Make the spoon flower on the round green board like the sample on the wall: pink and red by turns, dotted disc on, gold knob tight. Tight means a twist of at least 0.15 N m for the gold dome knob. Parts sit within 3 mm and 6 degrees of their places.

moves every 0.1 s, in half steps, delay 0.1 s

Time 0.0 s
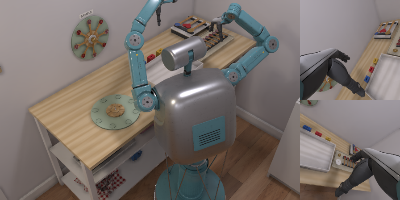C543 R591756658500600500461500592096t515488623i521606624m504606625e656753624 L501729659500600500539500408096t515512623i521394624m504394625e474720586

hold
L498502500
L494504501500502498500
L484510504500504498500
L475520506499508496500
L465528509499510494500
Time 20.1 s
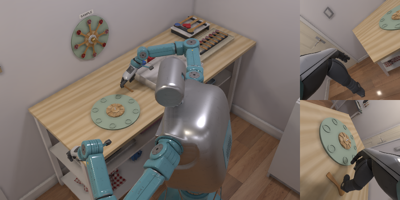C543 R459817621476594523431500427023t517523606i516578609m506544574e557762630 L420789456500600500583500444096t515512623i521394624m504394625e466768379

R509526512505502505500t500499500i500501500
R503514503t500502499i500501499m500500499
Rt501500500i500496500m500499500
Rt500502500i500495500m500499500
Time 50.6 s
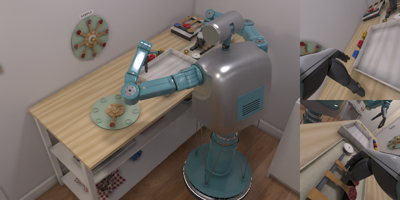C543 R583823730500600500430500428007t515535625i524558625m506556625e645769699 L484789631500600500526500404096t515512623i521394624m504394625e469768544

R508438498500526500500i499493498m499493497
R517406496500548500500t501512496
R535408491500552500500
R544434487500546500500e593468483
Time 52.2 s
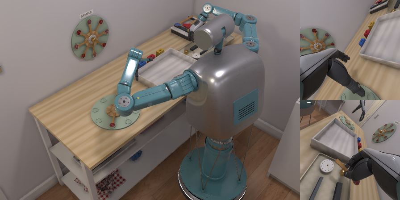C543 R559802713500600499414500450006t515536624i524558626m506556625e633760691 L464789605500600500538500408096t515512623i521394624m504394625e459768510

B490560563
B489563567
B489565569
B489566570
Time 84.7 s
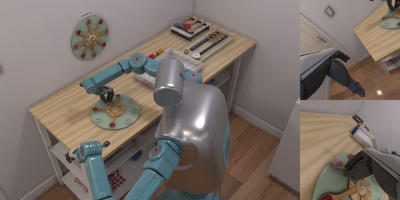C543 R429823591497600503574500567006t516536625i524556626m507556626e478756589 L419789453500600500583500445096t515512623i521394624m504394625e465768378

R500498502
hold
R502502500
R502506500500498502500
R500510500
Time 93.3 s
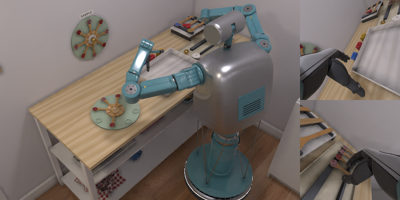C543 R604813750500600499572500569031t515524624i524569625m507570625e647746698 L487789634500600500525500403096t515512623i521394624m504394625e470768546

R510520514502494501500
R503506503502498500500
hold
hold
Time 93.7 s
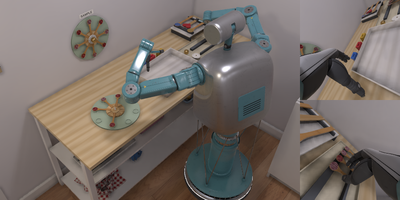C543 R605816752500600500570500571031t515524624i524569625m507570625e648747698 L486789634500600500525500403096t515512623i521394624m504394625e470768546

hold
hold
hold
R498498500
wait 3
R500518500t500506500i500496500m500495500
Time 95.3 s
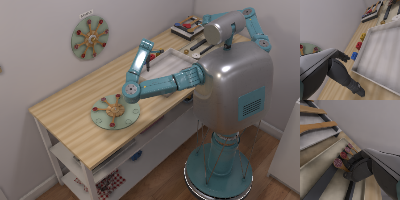C543 R605823752500600500570500571010t515534625i524561625m507558626e647751699 L486789634500600500525500403096t515512623i521394624m504394625e470768546

Rt500500499i500495500m500499499
Rt500505498i499499499m499497498
Rt501510497i499498499m499495498
R500498500t501516495i499497498m499493497
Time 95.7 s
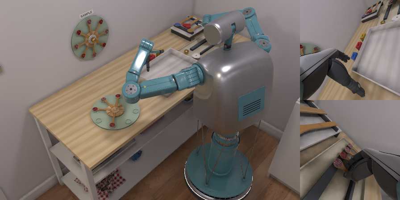C543 R605823752500600500570500571008t515534625i524558625m507556626e647751699 L486789634500600500525500403096t515512623i521394624m504394625e470768546

R500492500
R500478500i499495498m500492496
R500442500t501513496
R500410500e510452491
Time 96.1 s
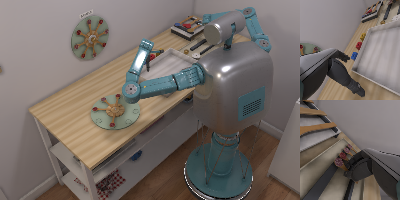C543 R605819752500600500570500571006t516536624i524558625m507556626e648748698 L486789634500600500525500403096t515512623i521394624m504394625e470768546

R500404500m499492496e508450490
R500422498498500500500e504460491
R500456500e505482495
Re503494497
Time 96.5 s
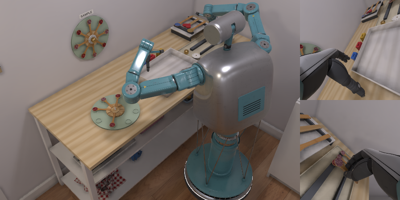C543 R605801752500600500570500571006t516536624i524558625m507556626e649740696 L486789634500600500525500403096t515512623i521394624m504394625e470768546

hold
hold
hold
hold
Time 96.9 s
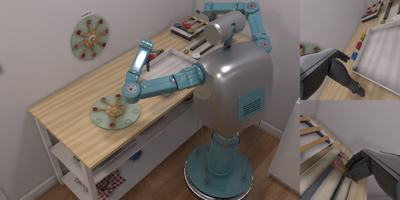C543 R605801752500600500570500571006t516536624i524558625m507556626e649740696 L486789634500600500525500403096t515512623i521394624m504394625e470768546

B500503502
B499509509
B498518520
B497528530
B495537539
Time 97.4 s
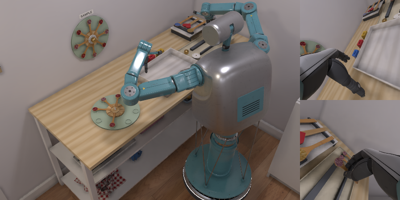C543 R593801749499600499567501574006t516536624i524558625m507556626e636740694 L480788626500600500529500404096t515512623i521394624m504394625e466768535

B494545547
B493551555
Rt500513496 B491557561
B490561565
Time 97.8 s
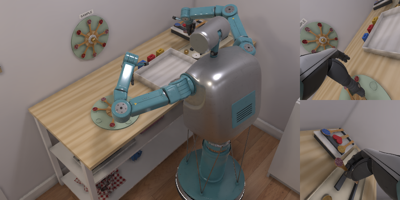C543 R550801731500600499555501583006t516536624i524558625m507556626e598740683 L456789592500600500543500410096t515512623i521394624m504394625e456768497

B490564568
B490566571
B490566571
B489565570
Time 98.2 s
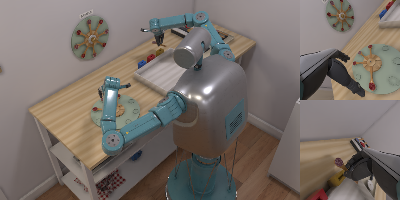C543 R495801696500600499536501593006t516536624i524558625m507556626e552740659 L433789540500600500561500421096t515512623i521394624m504394625e453768447

R502498500500500502500 B490562567
B491558563
B492553557
B493547550
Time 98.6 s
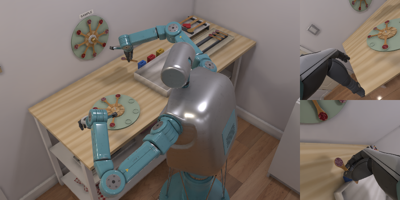C543 R451801652500600500517500599006t516536624i524558625m507556626e516740629 L422789487500600500576500435096t515512623i521394624m504394625e460768402

B495539542
B496531534
B497523524
B499513514
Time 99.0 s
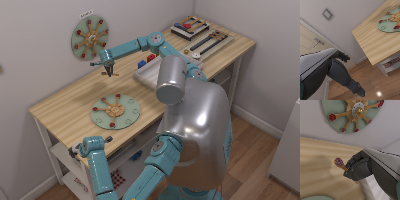C543 R429801622500600500504500600006t516536624i524558625m507556626e498740610 L421789455500600500583500445096t515512623i521394624m504394625e468768378

hold
hold
Rt499513495i500496499
hold
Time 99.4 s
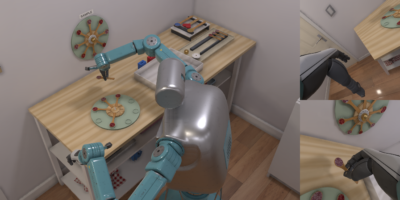C543 R427801619500600499503501600006t516536624i524558625m507556626e497740609 L421789452500600500584500446096t515512623i521394624m504394625e469768376

hold
hold
hold
R500500500
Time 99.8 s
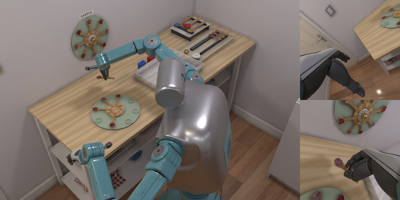C543 R427801618499600500503501600006t515536624i524558625m507556626e497740609 L421789451500600500584500446096t515512623i521394624m504394625e469768376

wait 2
R500502485
R500502469500498500500
R500506442500488500500
R501510421500476500500
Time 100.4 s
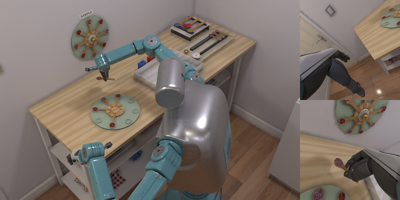C543 R427801614499600500501500600006t515536624i524558625m507556626e496740608 L421789451500600500584500446096t515512623i521394624m504394625e469768376

R502516401500460502500e496490493
R500520386500448502500e493490489
R501526380500444500500e488496486
R501534382498442500500e484504485
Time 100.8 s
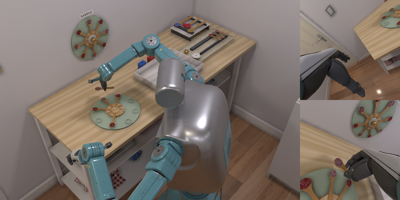C543 R427805592499600500470499595006t515536624i524558625m507556626e495738605 L421789451500600500584500446096t515512623i521394624m504394625e469768376

R502544386498442500500e480514484
R503552396498444500500e474520480
R500558419498456500500e477522483
R501556448498468500500
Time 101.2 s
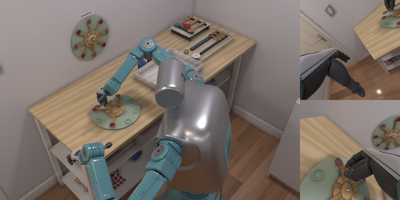C543 R427815569498600499434500575006t515536624i524558625m507556626e490742601 L421789451500600500584500446096t515512623i521394624m504394625e468768376

R501544473498482500500
R500530490
Rt501512496i499496499m499491496
hold
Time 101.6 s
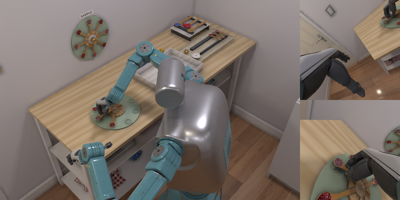C543 R427823563498600498426500567006t515536624i524558625m507556626e488746600 L421789451500600500584500446096t515512623i521394624m504394625e468768376

R500500502
hold
hold
hold
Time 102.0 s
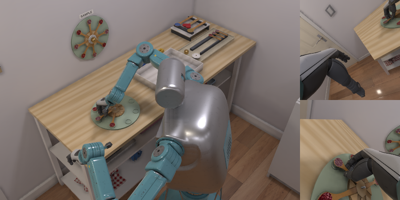C543 R427823563498600498426500568006t515536624i524558625m507556626e488746601 L421789451500600500584500446096t515512623i521394624m504394625e468768376

hold
R500500502
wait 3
R500502500497502505500
R502504501494502508500
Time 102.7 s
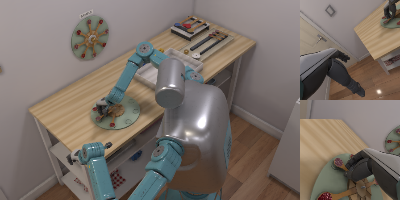C543 R428823564498600498426500568006t515536624i524558625m507556626e488746601 L421789451500600500584500446096t515512623i521394624m504394625e468768376

R502508501495502505500
R500508502
hold
hold
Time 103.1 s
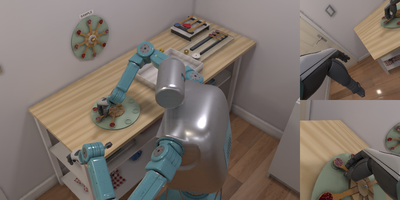C543 R428825564495600495427499569006t515536624i524558625m507556626e489747602 L421789451500600500584500446096t515512623i521394624m504394625e468768376

R500500500
hold
Rt500509497i499497499m499494497
R500502500t500503499i500499500m500498499
Rt500499500i500501500m500501500
R500502500t500499500m500501500
Rt500498500i500502500m500502500
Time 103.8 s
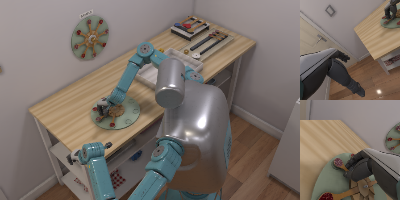C543 R428825564495600495427499569009t516535624i524559625m507557626e489748602 L421789451500600500584500446096t515512623i521394624m504394625e468768376

Rt500498500i500503500m500502500
Rt500495500i500506500m500507500
Rt500490500i500510500m500512499
Ri500507500
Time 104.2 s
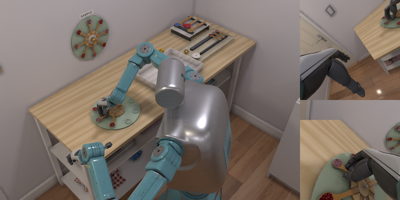C543 R428825564495600495427499569017t515531624i524564625m507562626e489748602 L421789451500600500584500446096t515512623i521394624m504394625e468768376

R500492500t500494500
R500476500
R500440498503500497500m499500500e507462496
R498406499507500494500e510442489
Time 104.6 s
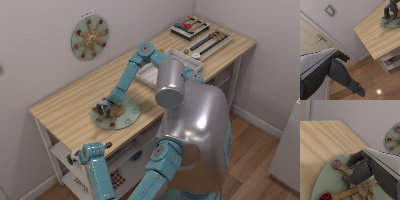C543 R428822564495600496427499569031t515524624i524569625m507570625e490744602 L421789451500600500584500446096t515512623i521394624m504394625e468768376

R497400497506500492500e511438487
R500418498504500493500
R500454500
R500484500
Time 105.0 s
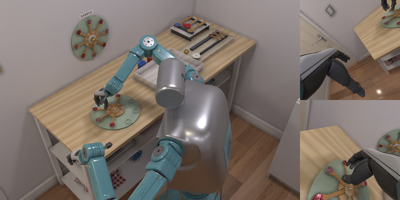C543 R428804563499600499427500569031t515524624i524569625m506570625e492735600 L421789451500600500584500446096t515512623i521394624m504394625e469768376

R500498500
hold
hold
B500495495
B501486485
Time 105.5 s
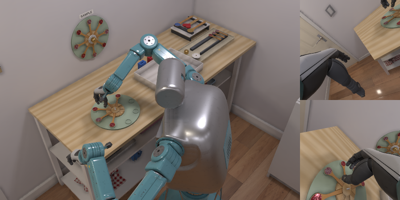C543 R428802564500600500427500569031t515524624i524569625m506570625e493734601 L421789451500600500584500446096t515512623i521394624m504394625e468768377

R501502504500500500500 B502476474
B503467465
B503458456
B502451448
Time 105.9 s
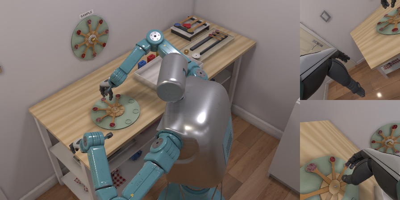C543 R438802586500600500434500575031t515524624i524569625m506570625e508734620 L421789475501600500579500439096t515512623i521394624m504394625e460768400

B502445441
B503440436
B503436432
B502434429
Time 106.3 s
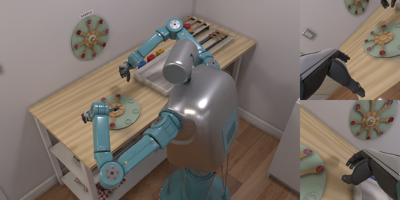C543 R461802624500600500447500585031t515524624i524569625m506570625e532734644 L426789517501600500568500427096t515512623i521394624m504394625e454768432

B502433428
B502434429
B502436432
B502439435
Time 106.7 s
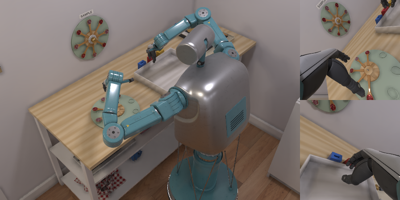C543 R508802674500600500469500595031t515524624i524569625m506570625e588734678 L448789579501600500548499412096t515512623i521394624m504394625e455768496

B502444440
B502450446
B502458454
B502466463
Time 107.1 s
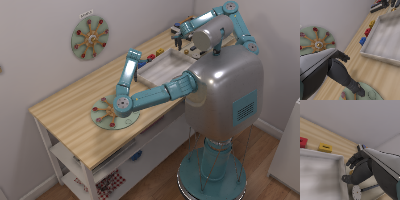C543 R549802702500600500486500599031t515524624i524569625m506570625e626734691 L473789619500600499532499405096t515512623i521394624m504394625e464768534

B502475473
B502484483
B501493492
hold
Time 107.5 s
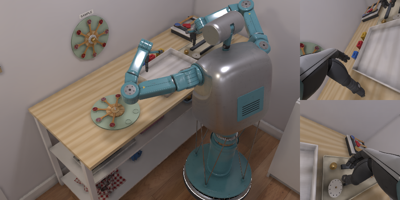C543 R567802711499600500494500600031t515524624i524569625m506570625e640734694 L486789634500600500525500403096t515512623i521394624m504394625e469768547

hold
hold
hold
R511502512
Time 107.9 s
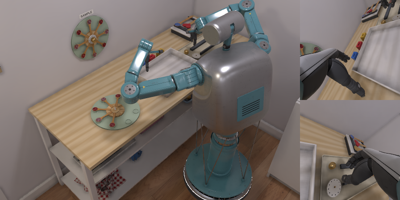C543 R567802711500600500494500600031t515524624i524569625m506570625e639734694 L485789634500600500525500403096t515512623i521394624m504394625e469768546

R523504525500502500500
R542508545500512500500
R559512564500524500500
R576514580500538500500e538512505
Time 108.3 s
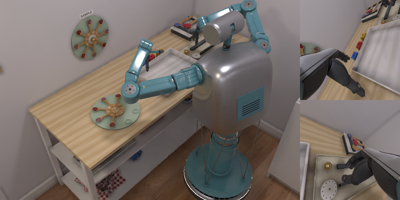C543 R574803718500600500500500600031t515524624i524569625m506570625e646736695 L485789634500600500524500403096t515512623i521394624m504394625e469768546

R584518590500550500500e532514504
R588518595500556500500e526516504
R590522595500556500500e518522506
R590524595502556500500e508524506
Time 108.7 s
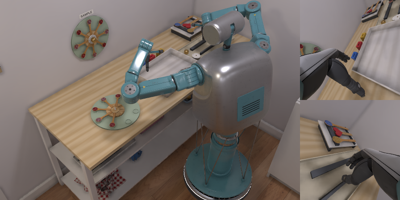C543 R592807737499600499536501593031t515524624i524569625m506570625e652740696 L485789634500600500525500403096t515512623i521394624m504394625e469768546

R587526592501554498500
R573526579501544498500
R556526560502532500500
R534522537502516500500
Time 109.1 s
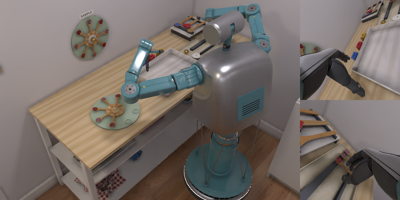C543 R609813755500600499567500575031t515524624i524569625m506570625e651746698 L485789634500600500524500403096t515512623i521394624m504394625e469768546

R517518518
R506510507
R501502504
hold
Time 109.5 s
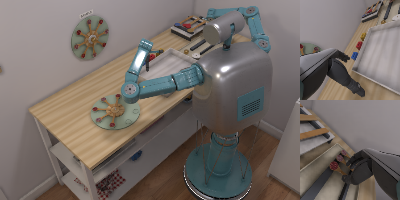C543 R613816759500600500570500572031t515524624i524569625m506570625e651748698 L485789634500600500525500403096t515512623i521394624m504394625e469768546

hold
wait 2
R498500499
hold
R498500499
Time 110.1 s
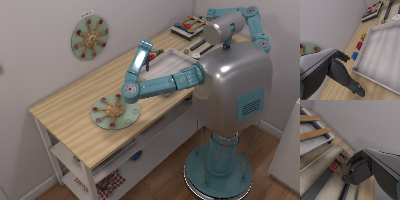C543 R612816759500600500570500572031t515524624i524569625m506570625e651748698 L485789634500600500524500403096t515512623i521394624m504394625e469768546

hold
hold
hold
R502518500500502500500t500505500i500495500m500496500
R502534500
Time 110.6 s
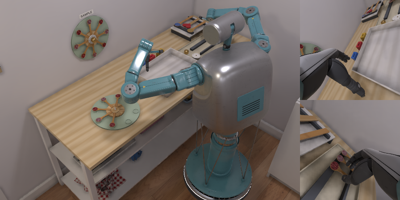C543 R612817759500600500570500571030t515524624i524569625m506569625e651749698 L485789634500600500524500403096t515512623i521394624m504394625e469768546

R500536500t500505500i500495500m500496500
R500526500t500505500i500495500m500496500e492506502
R500514500t500504500i500495500m500496500
Rt500504500i500495500m500496500
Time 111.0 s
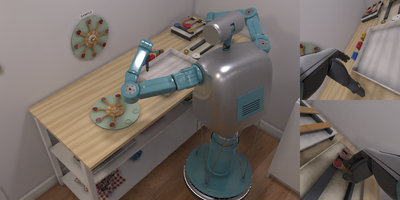C543 R612823759500600500570500571017t515531624i524562625m506564625e649751698 L485789634500600500525500403096t515512623i521394624m504394625e469768547

Rt500504500i500495500m500496500
Rt500504500i500495500m500496500
Rt500504500i500494500m500496500
Rt500505500i500494500m500495500
